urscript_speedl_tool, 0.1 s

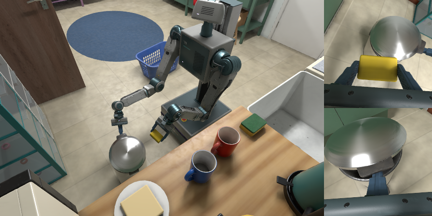R -292 1122 750, 11 73 -67, -99 0 -16, 0. L -28 996 662, -50 83 -25, -73 -24 64, 79. Camera 1548, 0 74 67, 100 0 0

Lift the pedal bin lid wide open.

speedl(in_tool([0.214, -0.026, -0.055, 0.27, 0.33, -0.26]), a=5) # right
rq_move(255) # right
speedl(in_tool([0.000, 0.000, 0.000, 0.00, 0.00, 0.00]), a=5) # left
rq_move(94) # left
